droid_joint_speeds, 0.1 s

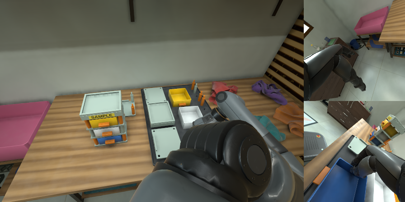R joints -54 20 54 116 91 -90 -83, 89 -532 55, -1 0 -100, 79 62 -1, 0, tips 17 39 123, 24 52 125, 6 52 124, -13 40 61. L joints 10 -9 5 144 -8 -115 -9, 427 269 244, 0 0 -100, -100 0 0, 96, tips 17 13 122, 29 -106 123, 6 -107 125, -18 -107 121. Torso joints 653. Base. Head -61 42. Camera 91 -73 654, 36 -65 -67, -87 -49 0

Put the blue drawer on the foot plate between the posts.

[-0.09, 0.06, 0.21, 0.19, 0.19, -0.12, 0.19, 1.00, 0.000, 0.000, 0.000, 0.000, 0.000, 0.000, 0.000, 0.000, 0.000, 0.000, 0.005, -0.010, 0.00, 0.00, 0.01, 0.00, 0.01, 0.00, 0.00, 0.00, 0.000, 0.000, 0.000, 0.000, 0.000, 0.000, 0.000, 0.000, 0.000, 0.000, 0.000, 0.000, 0.000, 0.000, 0.000, 0.00, 0.00, 0.00]
